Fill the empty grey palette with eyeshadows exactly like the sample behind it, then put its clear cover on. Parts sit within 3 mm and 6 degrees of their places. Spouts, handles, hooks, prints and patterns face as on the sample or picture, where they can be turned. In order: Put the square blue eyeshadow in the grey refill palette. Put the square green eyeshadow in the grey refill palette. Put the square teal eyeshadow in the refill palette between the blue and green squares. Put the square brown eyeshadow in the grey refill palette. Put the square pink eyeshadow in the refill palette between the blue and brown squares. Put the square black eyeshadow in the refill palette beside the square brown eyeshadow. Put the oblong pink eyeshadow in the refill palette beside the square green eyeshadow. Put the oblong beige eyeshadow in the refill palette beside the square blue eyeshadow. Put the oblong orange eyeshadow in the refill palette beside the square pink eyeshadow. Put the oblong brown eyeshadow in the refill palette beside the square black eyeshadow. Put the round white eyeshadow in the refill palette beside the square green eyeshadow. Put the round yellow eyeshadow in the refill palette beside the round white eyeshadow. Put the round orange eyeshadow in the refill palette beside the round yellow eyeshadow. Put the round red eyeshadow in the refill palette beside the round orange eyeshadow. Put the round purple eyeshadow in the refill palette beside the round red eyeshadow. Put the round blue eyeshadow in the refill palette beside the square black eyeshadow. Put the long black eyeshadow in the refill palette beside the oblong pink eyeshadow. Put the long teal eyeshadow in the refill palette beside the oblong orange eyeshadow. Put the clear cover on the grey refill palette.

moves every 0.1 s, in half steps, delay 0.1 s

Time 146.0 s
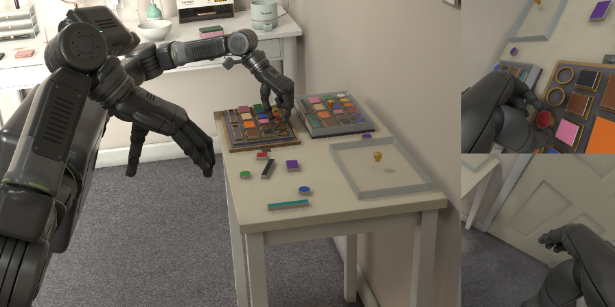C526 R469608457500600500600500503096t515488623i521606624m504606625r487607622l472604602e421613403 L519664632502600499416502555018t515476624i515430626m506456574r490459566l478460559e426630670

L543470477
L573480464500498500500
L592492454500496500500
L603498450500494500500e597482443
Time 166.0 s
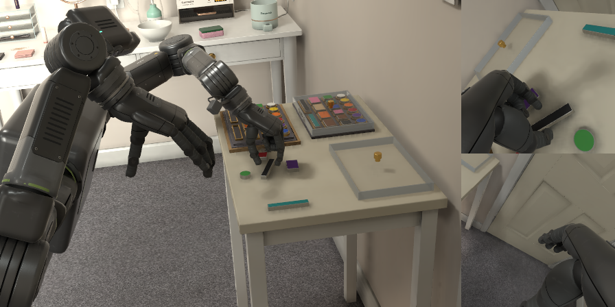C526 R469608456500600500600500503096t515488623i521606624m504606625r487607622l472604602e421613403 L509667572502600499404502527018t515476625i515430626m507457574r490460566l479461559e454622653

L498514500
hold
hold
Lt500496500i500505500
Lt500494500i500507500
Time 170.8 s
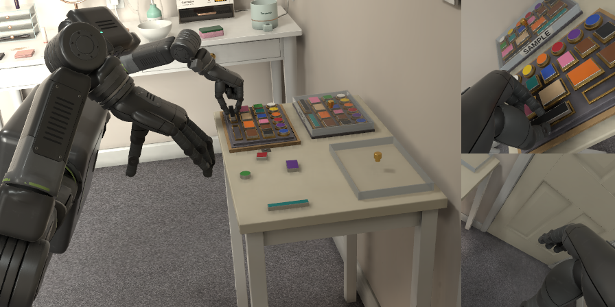C526 R469608457500600500600500503096t515488623i521606624m504606625r487607622l472604602e422613403 L488663648502600500401502488003t515467624i516443626m507455563r490458556l478459551e391636674

hold
hold
hold
Lt501494498i501507497r500499500
Lt500498499i500502499
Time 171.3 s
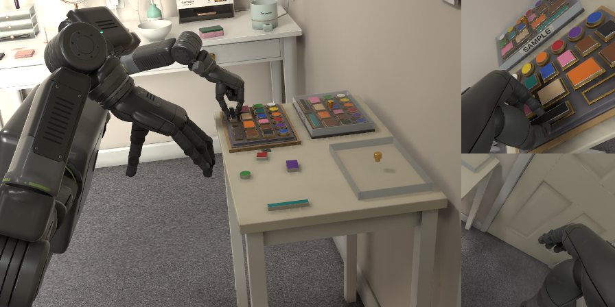C526 R469608457500600500600500503096t515488623i521606624m504606625r487607622l472604602e422613403 L488665648502600500401502486003t515467624i516443626m507455563r490458556l478459551e392636674

Lt500501500i500499500r500501500
Lt500501500i500498500r500501500
Lt500502500i500498500
Lt500502500i499498500
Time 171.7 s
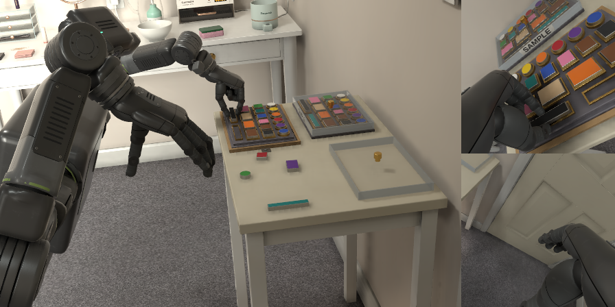C526 R469608457500600500600500503096t515488623i521606624m504606625r487607622l472604602e422613403 L488665648502600500401502486006t515469624i516442626m507455563r490458556l478459551e392636674

Lt500503500i499496500
Lt500501500i499495500m500501505r500500503l500500503
Lt500499500m500500504r500500504l500501503
L498498500m500500504
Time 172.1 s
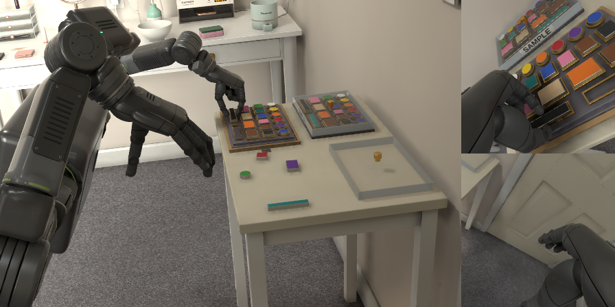C526 R469608457500600500600500503096t515488623i521606624m504606625r487607622l472604602e422613403 L488664648502600500401502486009t514472624i515439625m507456564r490458557l478459551e392636674

Li499496501m500500502l500500502
Lr500501501l500500502
Li499495501m500500502r500501501
Lr500501501
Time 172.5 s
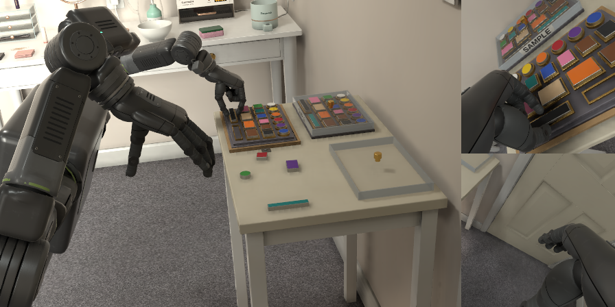C526 R469608456500600500600500503096t515488623i521606624m504606625r487607622l472604602e422613403 L488664648502600500401502486008t515470624i515438625m507456568r490459560l478459555e392636674

Ll501501500
Li499495501
Li499494501
L498498500
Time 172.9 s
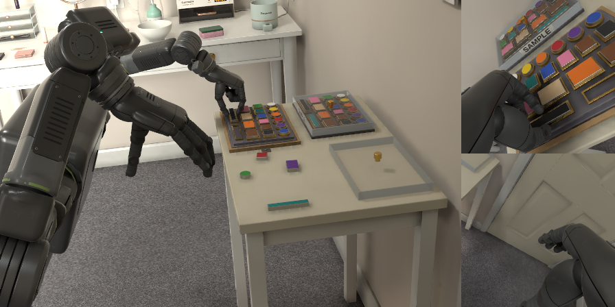C526 R469608456500600500600500503096t515488623i521606624m504606625r487607622l472604602e422613403 L488664648502600500401502486008t515470624i515438625m507456569r490460561l478460556e392636674

hold
L498494500i499494501
L498488500i499494501
L501482490500502500500i500499500m499501501r500500501l500500501
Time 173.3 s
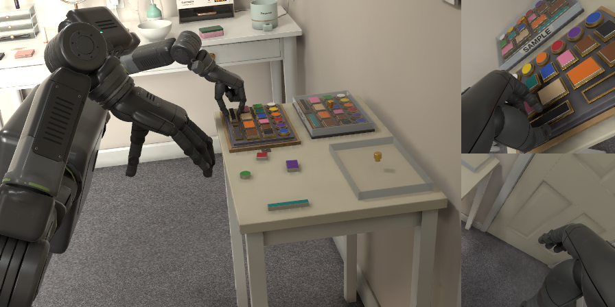C526 R469608457500600500600500503096t515488623i521606624m504606625r487607622l472604602e422613403 L488664648502600500401502486011t515470624i515433626m507456569r490460561l479460556e391636674

L503474472500506500500i500503499m499500502r500500502l500500502
L510476447500516500500i500504499l500501502
L519486420500528500500i500503500m500500502r500500502l500500502
L524494402500538500500m500500502r500500502
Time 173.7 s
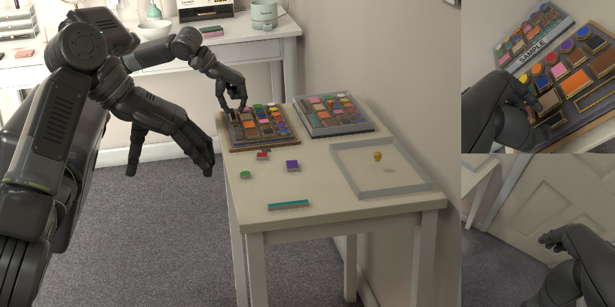C526 R469608457500600500600500503096t515488623i521606624m504606625r487607622l472604602e422613403 L489660641502600500400502493010t515470624i515435625m506456571r490460563l478461557e395635674

L524498394500542500500m500500502r500500502l501500502
L525498392500542500500m500500502r500500502e571478496
L525500392500542500500m500500502e575472495
L525498392498542500500
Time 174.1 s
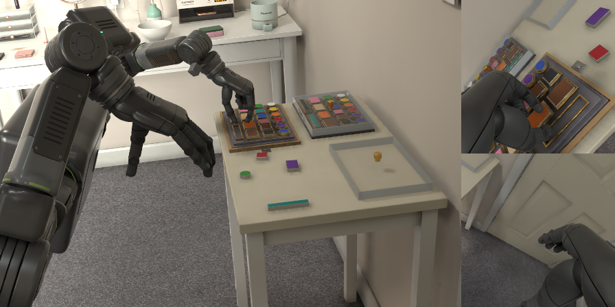C526 R469608457500600500600500503096t515488623i521606624m504606625r487607622l472604602e421613403 L494660621502600500402502520009t515470624i515436626m506457573r490460566l479461560e407631674

L524498394498542500500
L526498394498542500500
L526498394500544498500
L526498394500542498500e587476466
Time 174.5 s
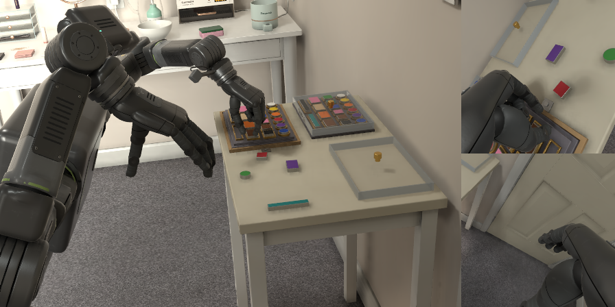C526 R469608456500600500600500503096t515488623i521606624m504606625r487607622l472604602e421613403 L499660601501600499411501546009t515470624i515436626m506457574r490460566l479461560e423627670

L524498394498542498500
L524498394498542500500
L524500396498542500500
L526498394500542500500
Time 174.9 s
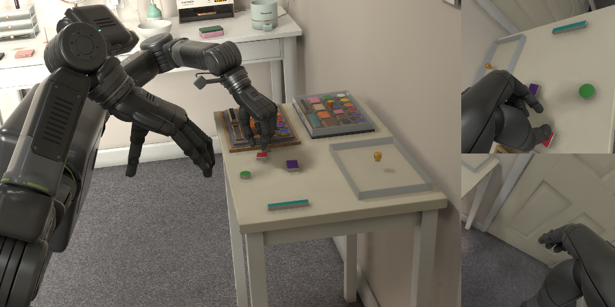C526 R469608456500600500600500503096t515488623i521606624m504606625r487607622l472604602e421613403 L505660580501600499428502569009t515470624i515436626m506457574r490460566l479461560e440623663

L526498394500542500500e586494434
L524498394500542500500e581492429
L524500394498542498500e578500423
L524498396498542498500e575502414
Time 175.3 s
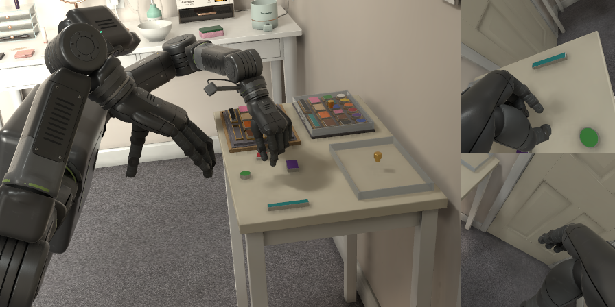C526 R469608456500600500600500503096t515488623i521606624m504606625r487607622l472604602e421613403 L510661560500600499450501587009t515470624i515436626m506457574r490460566l479461560e457622650

L524498396498542500500
L524498398500540500500
L524502398498540500500
L520510414498534498500
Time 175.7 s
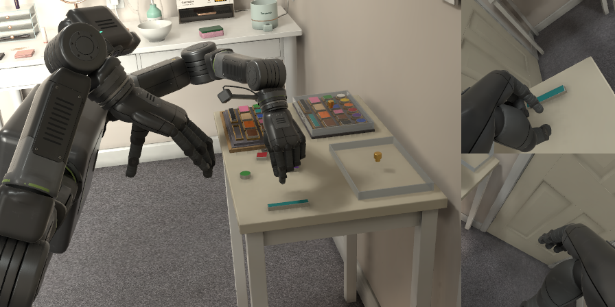C526 R469608456500600500600500503096t515488623i521606624m504606625r487607622l472604602e421613403 L515661540500600499476501597009t515470624i515436626m506457574r490460566l479461560e470623633

L515522439498522498500
L508522469
L501512490
hold
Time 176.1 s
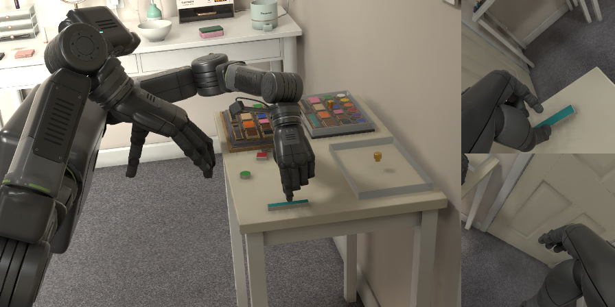C526 R469608456500600500600500503096t515488623i521606624m504606625r487607622l472604602e421613403 L518664528500600498489502599009t515470624i515436626m506457574r490460566l479461560e477627619

L498498502500500500500
hold
hold
hold
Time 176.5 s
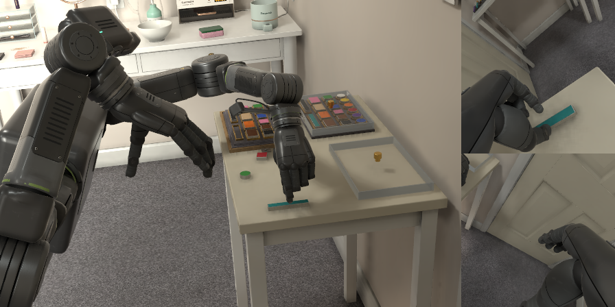C526 R469608456500600500600500503096t515488623i521606624m504606625r487607622l472604602e421613403 L518665528500600498489502599009t515470624i515436626m506457574r490460566l479461560e477627619

hold
L498496504
L497496506
hold
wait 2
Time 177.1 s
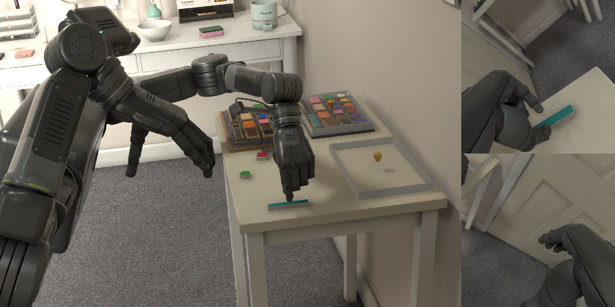C526 R469608456500600500600500503096t515488623i521606624m504606625r487607622l472604602e421613403 L518665529500600498489502599009t515470624i515436626m506457574r490460566l479461560e477627620

L498510502e500500500
L500522502
L500528502
L500526502
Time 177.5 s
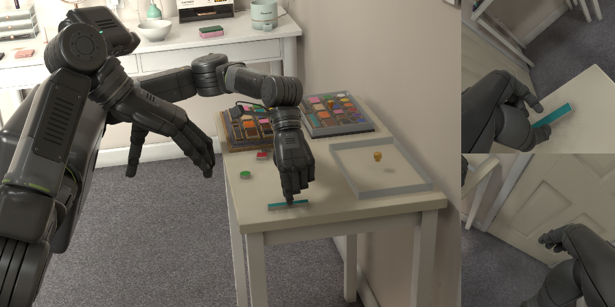C526 R469608456500600500600500503096t515488623i521606624m504606625r487607622l472604602e421613403 L518667529500600498489502599009t515470624i515436626m506457574r490460566l479461560e477627620

L498514502
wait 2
L498500502t501500500
hold
Lt501495500i501507500
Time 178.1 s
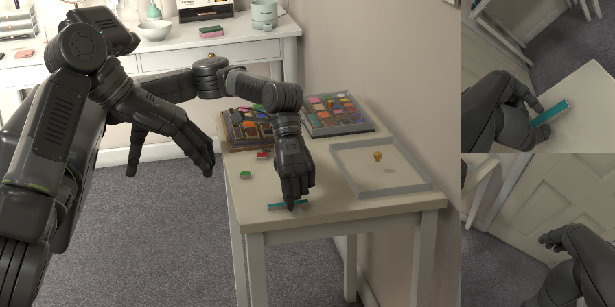C526 R469608456500600500600500503096t515488623i521606624m504606625r487607622l472604602e421613403 L518670529500600498489502599009t514470624i515436626m506457574r490460566l479461560e477629620

hold
Li501507500
Lt500499500
Lt501494499i501506498m500500499r500500499l500500499
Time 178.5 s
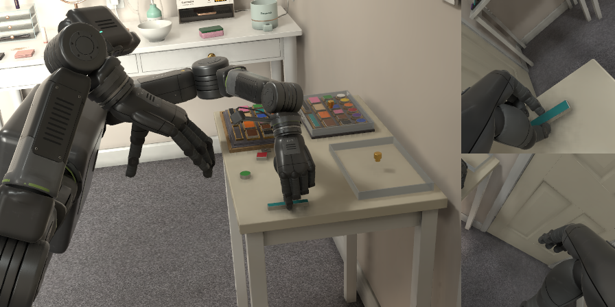C526 R469608456500600500600500503096t515488623i521606624m504606625r487607622l472604602e421613403 L518670529500600498489502599004t515468625i516441627m506456574r490460566l479461560e477629620

Lt501490497i502510496m500500497r500500497l500500497
L495492507500496500500
L492476517500492500500t501489497i501510497m500500497r500500497l501500497
L488468537500482500500m500500497r500500497l501499497
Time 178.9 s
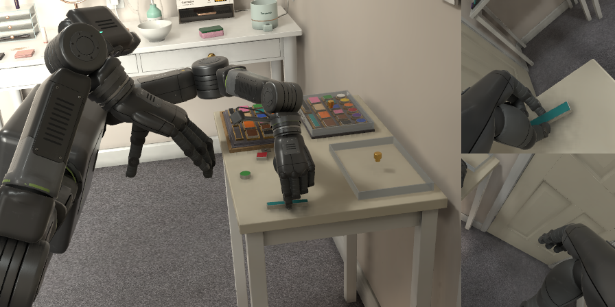C526 R469608456500600500600500503096t515488623i521606624m504606625r487607622l472604602e421613403 L517670530500600498487502599002t515467625i516443626m506456572r490460563l479461557e477629620

L481474560498472500500m500500497
L475486578498462500500m500500497r500500497l500500498e456476581
L474494584500460500500m500500497r500500497l500500498
L474496584500458500500
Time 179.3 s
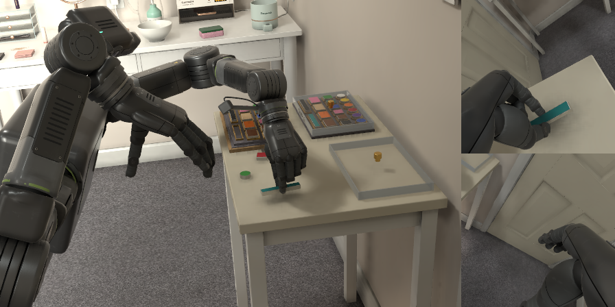C526 R469608456500600500600500504096t515488623i521606624m504606625r487607622l472604602e421613403 L514665541501600498469503595002t515467625i516443626m506456568r491460560l479460554e472625631

L472500583500458500500m500500497r499499498l500499498
L474498582500460500500
L472498583500460502500m500500497r500499499
L474494584500460502500e439492559
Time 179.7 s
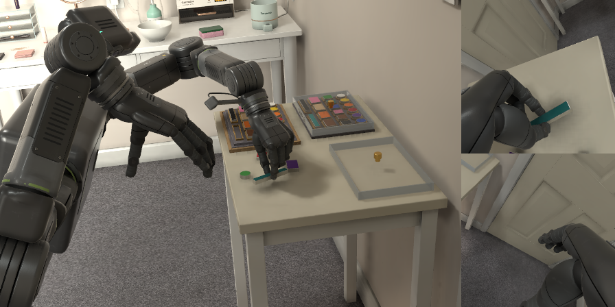C526 R469608456500600500600500503096t515488623i521606624m504606625r487607622l472604602e421613403 L509666556502600498444503583003t515467625i516443626m506456565r490459558l479459552e461622646

L474490584500460500500m500499498r500499499l500499499e437490553
L474484582502460500500e438488547
L475478580502458500500
L475474578502458500500t502489497r500499499
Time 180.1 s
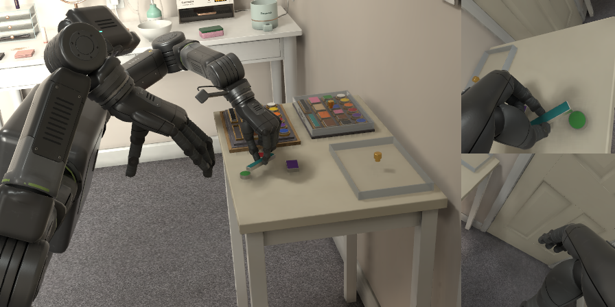C526 R469608456500600500600500503096t515488623i521606624m504606625r487607622l472604602e421613403 L505664572502600498424502565003t515467625i516443626m506455563r490458557l478458551e449621657

L475472578500460500500
L475474578500460500500
L475478580500460502500
L475486580502460502500
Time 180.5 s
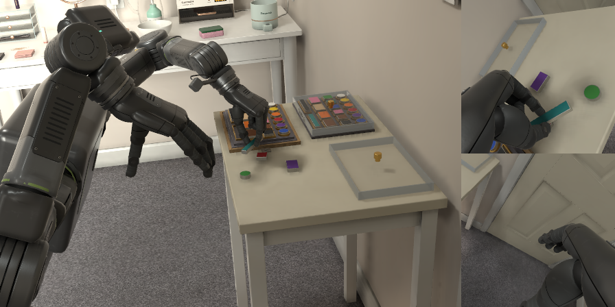C526 R469608456500600500600500503096t515488623i521606624m504606625r487607622l472604602e421613403 L500659587502600499409503542003t515467625i516443626m506455563r490458556l478458551e436621664

L474492582502460500500
L474496582500458500500
L474498582500458500500
L474500582500460500500
